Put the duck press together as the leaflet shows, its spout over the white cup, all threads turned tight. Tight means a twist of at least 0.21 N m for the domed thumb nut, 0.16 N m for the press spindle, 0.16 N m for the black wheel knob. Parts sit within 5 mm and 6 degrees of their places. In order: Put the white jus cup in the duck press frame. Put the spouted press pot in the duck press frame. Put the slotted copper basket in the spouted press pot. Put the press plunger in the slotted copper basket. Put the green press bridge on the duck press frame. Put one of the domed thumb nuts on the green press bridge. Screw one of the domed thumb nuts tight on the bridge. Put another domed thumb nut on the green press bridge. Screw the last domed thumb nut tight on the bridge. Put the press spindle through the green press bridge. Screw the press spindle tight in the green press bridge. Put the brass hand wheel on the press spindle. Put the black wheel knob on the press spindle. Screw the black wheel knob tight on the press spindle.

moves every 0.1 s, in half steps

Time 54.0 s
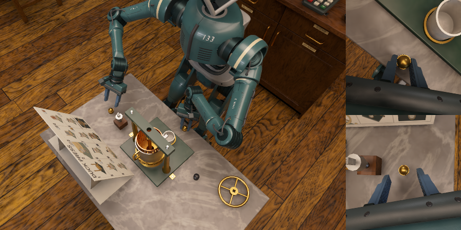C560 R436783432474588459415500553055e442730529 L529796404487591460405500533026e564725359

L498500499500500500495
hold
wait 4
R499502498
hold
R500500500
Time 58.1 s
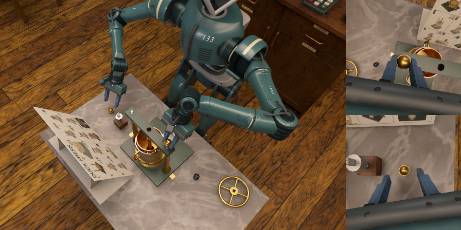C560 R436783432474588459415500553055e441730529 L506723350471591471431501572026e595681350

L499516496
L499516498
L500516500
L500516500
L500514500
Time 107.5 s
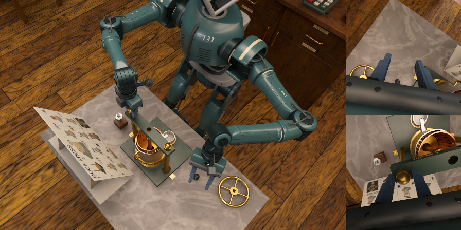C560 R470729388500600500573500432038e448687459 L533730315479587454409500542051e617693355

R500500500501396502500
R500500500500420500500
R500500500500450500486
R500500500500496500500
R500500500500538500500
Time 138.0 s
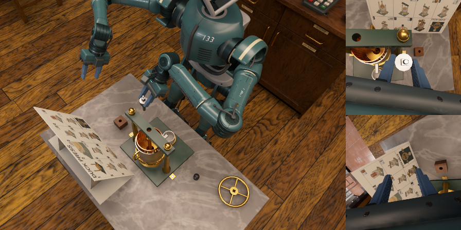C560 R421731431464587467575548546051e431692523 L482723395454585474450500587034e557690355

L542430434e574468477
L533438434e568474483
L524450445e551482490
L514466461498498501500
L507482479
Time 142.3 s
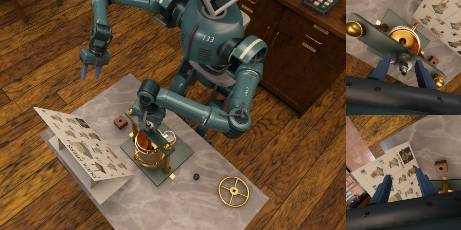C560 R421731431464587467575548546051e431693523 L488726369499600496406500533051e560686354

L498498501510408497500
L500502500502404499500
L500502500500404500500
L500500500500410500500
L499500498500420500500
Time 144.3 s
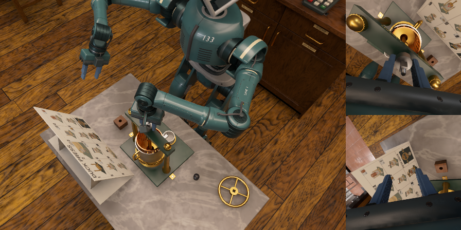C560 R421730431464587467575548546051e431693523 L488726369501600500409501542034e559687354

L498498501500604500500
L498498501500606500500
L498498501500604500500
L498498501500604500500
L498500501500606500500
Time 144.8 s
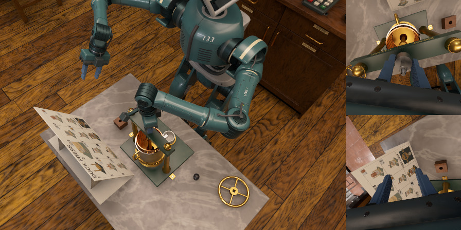C560 R421730431464587467575548546051e431693523 L488726369501600500485500599034e559688354

L498500501500606500500
L498500501500604500500
L498500501500604500500
L499500502500604500500e498496501
L499500502500606500500e504476501
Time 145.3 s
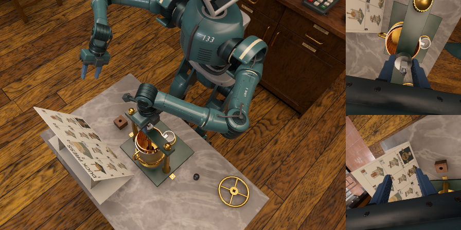C560 R421730431464587467575548546051e431692523 L488726369501600500575500566034e559688354

L499500502500604500500
L499500502500604500500
L499500502500604500500
L499500502500606500500
L499500502500604500500
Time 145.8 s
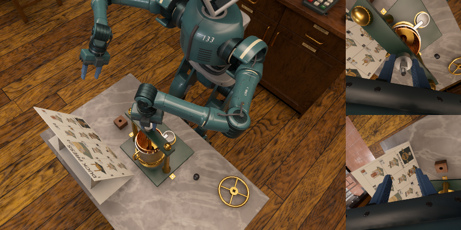C560 R421730431464587467575548546051e431693523 L488727369501600500596499473034e559687354

L501500502500606500500
L501500502500606500500
L501500502500602500500
L501500502500586500500
L501500502500566500500
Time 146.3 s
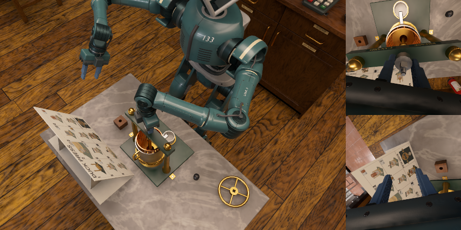C560 R421730431464587467575548546051e431693523 L488727369501600500534500406034e559688354

L501500502500538500500
hold
hold
hold
L501500502500476500510e500494500
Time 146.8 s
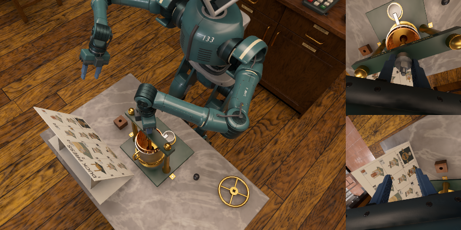C560 R421730431464587467575548546051e431693523 L488727369501600500518500402034e559688354

L501500502500450500500
L500500500500422500500
L502500499500400500500
L502500499500392500500
L500500500500390500500
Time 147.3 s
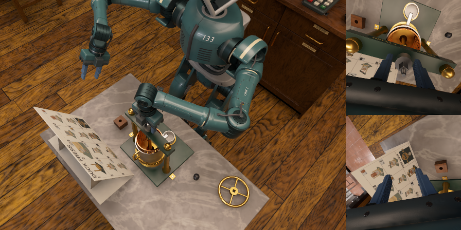C560 R421731431464587467575548546051e431692523 L488727369501600500574499433044e559687354

L500500500500390500500
L500500500500392500500e504488501
L500500500500392500500
L499498498500392500500
L500498500500392500500
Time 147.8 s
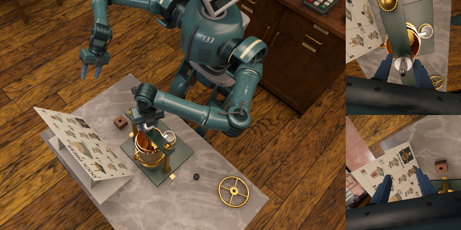C560 R421731431464587467575548546051e431693523 L488727369501600500595499531044e560685354

L500500500500392500500
L500500500501392502500
L500500500501390502500
L500500500500390500500
L500500500500392500500
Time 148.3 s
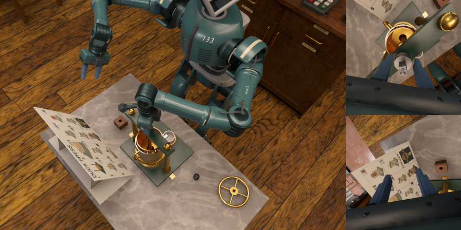C560 R421730431464587467575548546051e431693523 L488727369501600500512500599044e560685354

L498500501500390500500
L500500500500392500500
L500500500500390500500
L500500500500390500500
L500500500500392500500
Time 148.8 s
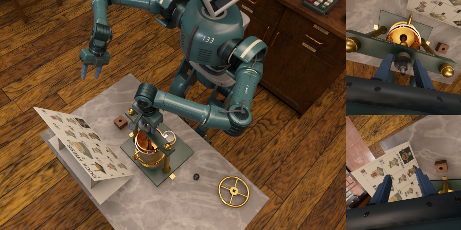C560 R421730431464587467575548546051e431693523 L488727369501600500420501560044e560684354

L500500500500390500500e500490500
L500500500502392499500
L500500500502392499500
L500502500500390500500
L500500500500396500500
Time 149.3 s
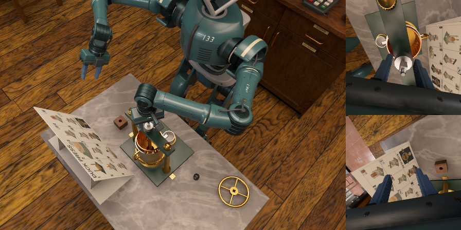C560 R421731431464587467575548546051e431692523 L488727369501600500408501461044e560682354

L500500500500420500500
L500500500500450500487
L500500500500496500500
L500500500500540500500
L500500500500574500500e498500501
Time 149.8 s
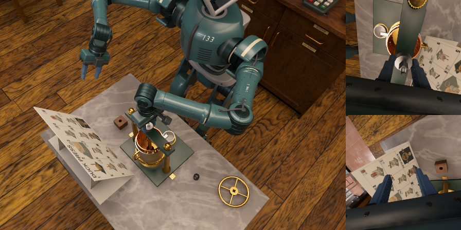C560 R421730431464587467575548546051e431692523 L488727369501600500421501438034e560682354

L500500500500596500500
L500500500500606500496
L500500500500608500500
L500500500500606500500
L499500498500608500500
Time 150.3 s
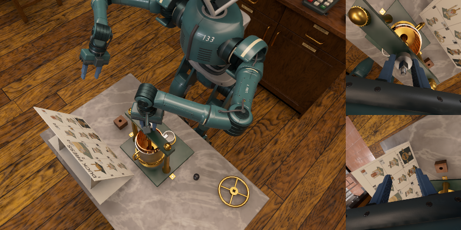C560 R421730431464587467575548546051e431692523 L488727369501600500405501530034e560683354

L498500499500608500500
L498500499498608501500
L498500501499606502500
L498500501500606500500
L498500501500608500500
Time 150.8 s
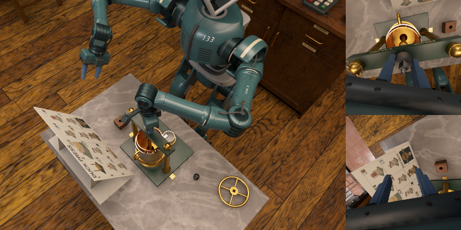C560 R421730431464587467575548546051e431692523 L488727369501600500477500597034e560685354

L498500501501608502500
L496500501501606502500e498500501
L496500501500608500500
L497500503500608500500
L499500502500608500500
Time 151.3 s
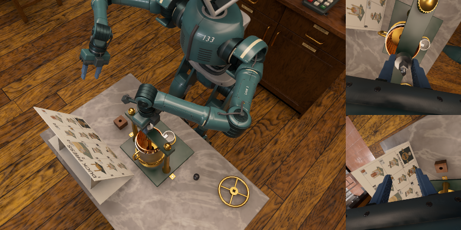C560 R421730431464587467575548546051e431693523 L488727369501600500571499571034e560686354

L499500502500610500500
L499500502500608500500
L499500502500608500500
L499500502500608500500
L499502504500608500500
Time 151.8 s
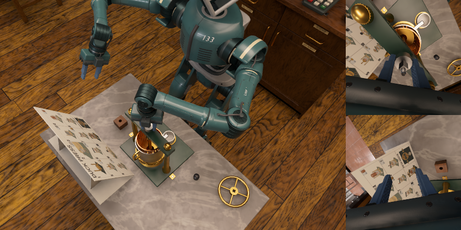C560 R421730431464587467575548546051e431693523 L488727369501600500597499476034e559687354

L499502504500608500500
L501502504502606499500
L501502502502604499500
L501502502500590500500
L501502502500568500500
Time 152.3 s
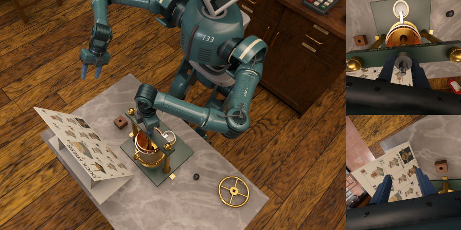C560 R421730431464587467575548546051e431693523 L487727369500600500541500409034e559688354

L501500502500538500500
hold
hold
L502500501500478500511e500494500
L502500501500450500500
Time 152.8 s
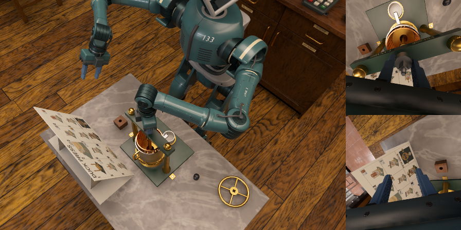C560 R421730431464587467575548546051e431692523 L488728369500600500525500403035e559688354

L501500502500422500500
L500500500502402499500
L499500498502394499500
L499500498500390500500
L500500500500390500500
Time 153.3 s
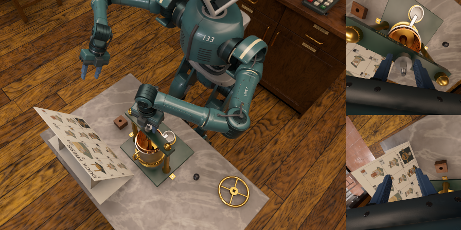C560 R421730431464587467575548546051e431692523 L488728369501600500591499460045e559688354

L501500502500392500500e500492500
L500500500500392500500
L500500500500390500500
L500502500500392500500
L500500500500392500500
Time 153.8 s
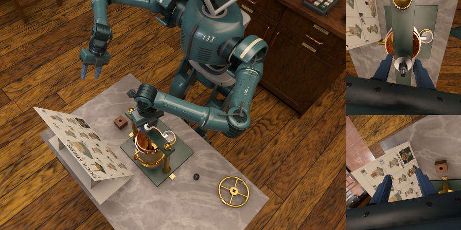C560 R421731431464587467575548546051e431692523 L488728369501600500581499559045e560687354

L500498500500392500500e504488501
L500498500500392500500
L500500500500392500500
L500500500501390502500
L500500500500390500500
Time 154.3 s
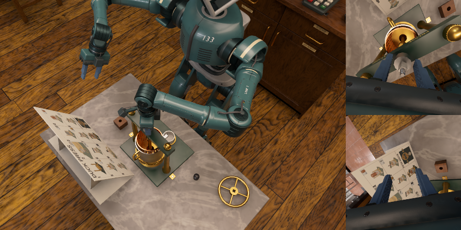C560 R421730431464587467575548546051e431693523 L488728369500600500491500600045e560685354

L500500500500392500500
L500500500500392500500
L500500500500392500500
L500500500500390500500
L500500500500392500500
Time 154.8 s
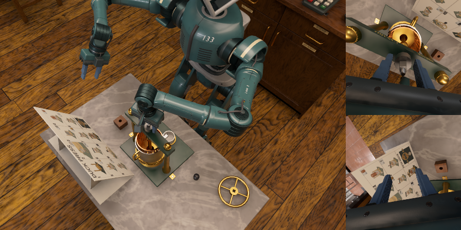C560 R421730431464587467575548546051e431693523 L488728369501600500414501552045e560684354

L500500500500392500500
L500500500500392500500
L500500500500392500500e502488501
L500500500500394500500
L500500500500418500500
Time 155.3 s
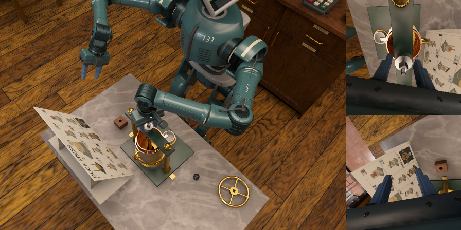C560 R421731431464587467575548546051e431693523 L488728369501600500417500445045e560682354

L500500500500450500486
L500500500500496500500
L500500500500540500500
L500500500502574499500
L500500500500598500500
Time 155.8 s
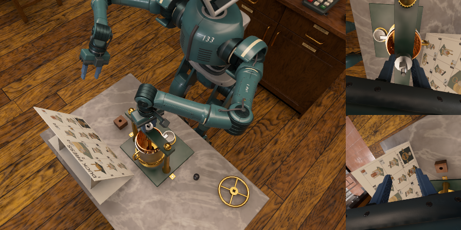C560 R421730431464587467575548546051e431693523 L488728369501600500412501453034e560682354

L500500500500606500496
L500500500500608500500
L500500500500608500500
L500500500500608500500
L498502501500606500500
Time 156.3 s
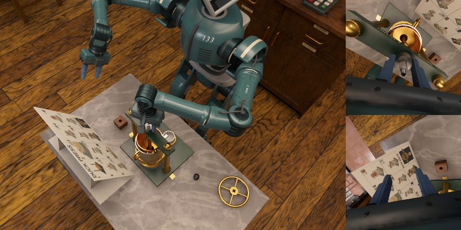C560 R421730431464587467575548546051e431693523 L488728369501600500414501551034e560684354

L498502501500606500500
L498502501500608500500
L498502501500608500500e500498500
L498502501500606500500
L498502501500606500500
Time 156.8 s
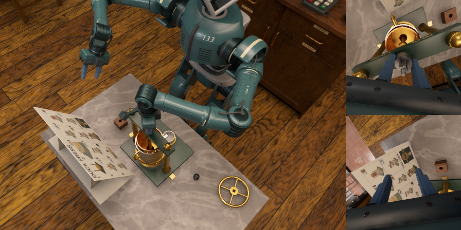C560 R421730431464587467575548546051e431692523 L488728369501600500498500600034e560685354

L498502501500608500500
L498502501500610500500
L499502502500608500500
L499502502500606500500
L499502502500608500500
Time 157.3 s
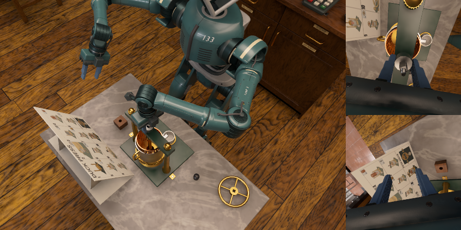C560 R421730431464587467575548546051e431693523 L488728369501600500584499554034e560687354

L499502502500608500500
L499502502500608500500
L499502502500608500500
L499502502500608500500
L501502502500608500500
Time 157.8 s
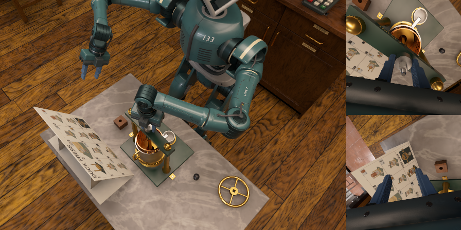C560 R421730431464587467575548546051e431693523 L488728369501600500590499456034e559688354

L501502502500608500500
L501502502500606500500
L501502502500590500500
L501502502500568500500
L501502502500538500500
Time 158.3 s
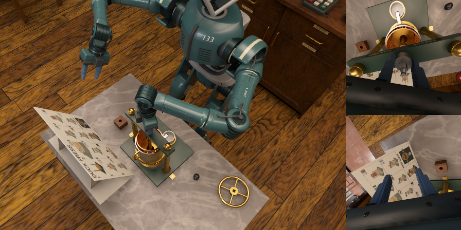C560 R421730431464587467575548546051e431693523 L488728369501600500523500403034e559689354

hold
L501502502500502500500
hold
L501502502500496500511
L501502502500476500500
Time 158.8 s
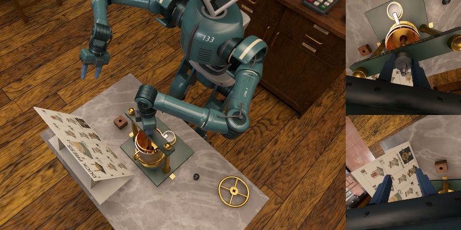C560 R421730431464587467575548546051e431693523 L488728369500600500518500402034e559689354

L501502502500452500500e500494500
L501502502500424500500
L501502502500400500500
L501502502502390499500
L500500500500388500500
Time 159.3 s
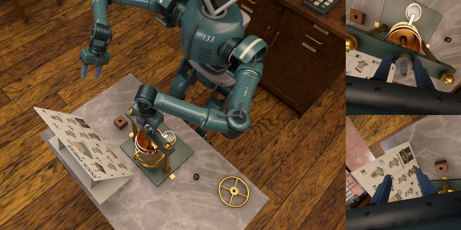C560 R421731431464587467575548546051e431692523 L488729369501600500586499449045e559688354

L499500498500390500500
L500500500500392500500e502488501
L500500500500392500500
L500498500500390500500
L500498500501390502500
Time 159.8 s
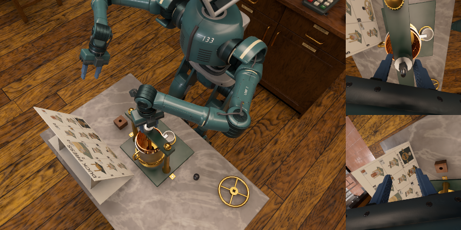C560 R421730431464587467575548546051e431693523 L488729369501600500587499549045e560686354

L500500500501392502500
L500500500500392500500
L500500500500390500500
L500500500500392500500
L500500500500392500500
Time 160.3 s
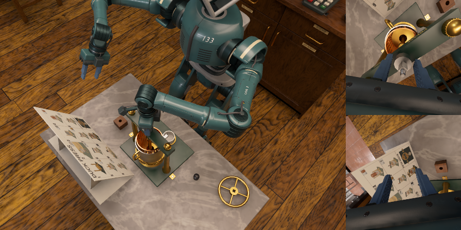C560 R421730431464587467575548546051e431693523 L488729369501600500512500599045e560686354

L500500500500392500500
L500500500500390500500
L500500500500390500500
L500500500500392500500
L500500500500392500500
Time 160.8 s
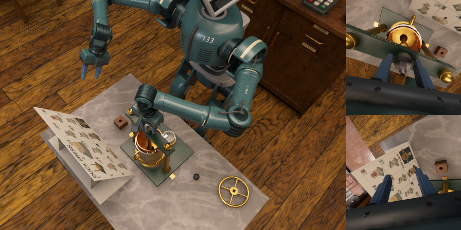C560 R421730431464587467575548546051e431693523 L488729369501600500415501552045e560685354

L500500500500390500500
L500500500501390502500
L500500500501390502500e502490499
L500500500502392499500
L500500500502396499500
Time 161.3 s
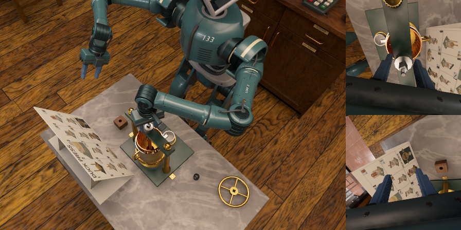C560 R421730431464587467575548545051e431692523 L488728369500600500408500462045e561683354

L500500500500420500500
L500500500500450500486
L500500500500496500500
L500500500500538500500
L500502500500574500500
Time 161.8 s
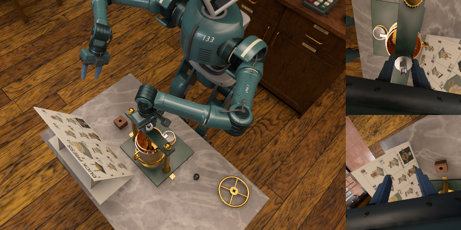C560 R421730431464587467575548546051e431693523 L488728369500600500417500444034e561683354

L500502500500598500500
L500502500500606500500
L500502500500608500495
L500502500498608501500
L500502500498608501500
